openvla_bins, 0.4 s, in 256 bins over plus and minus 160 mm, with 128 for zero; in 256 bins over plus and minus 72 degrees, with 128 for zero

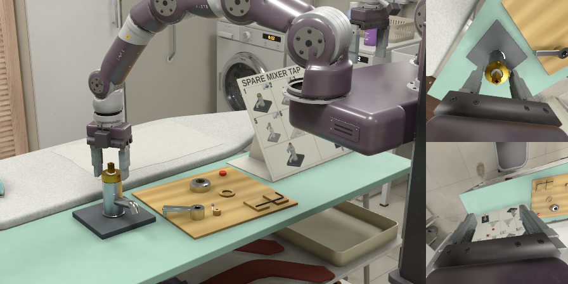R 394 -222 1724, 0 94 35, -81 21 -55, 94. L -242 72 1606, 0 94 35, 95 11 -28, 57. Base. Camera 1621, 0 -94 -35

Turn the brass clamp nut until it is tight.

128 128 128 128 128 128 255 128 128 128 129 128 128 58 128 128 128
